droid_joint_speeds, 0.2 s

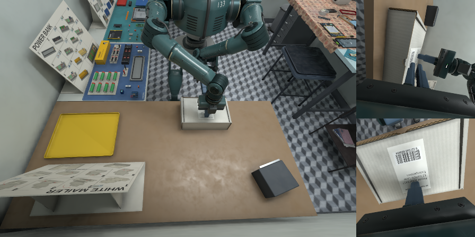R joints 100 4 -115 67 -71 73 58, 526 -1 88, -1 -1 -100, 2 100 -1, 0. L joints 99 -11 -130 122 -147 110 57, 398 -1 107, 94 7 -33, 33 0 94, 6. Torso joints 362. Base. Camera 928 -180 726, -51 5 -86, 4 100 4

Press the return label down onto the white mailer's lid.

[0.14, 0.11, 0.03, 0.32, 0.01, 0.00, 0.18, 1.00, 0.58, 0.84, 0.33, 0.89, 0.41, -0.46, -0.26, 0.93, -0.003, 0.000, 0.000, 0.00]
